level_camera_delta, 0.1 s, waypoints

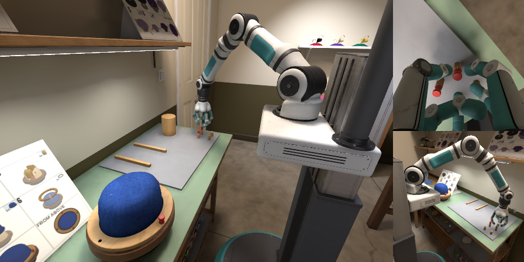R 46 465 1176, 0 100 0, 87 0 -49, 41, tips 0 -29 146, 28 -9 146, 17 23 146, -17 23 146, 20 7 93. Base. Camera 1349, 1 40 92, 100 -2 0

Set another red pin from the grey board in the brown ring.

R500500500500499501501t500500500i499500500m500500499r500500500l500501500 B500500500
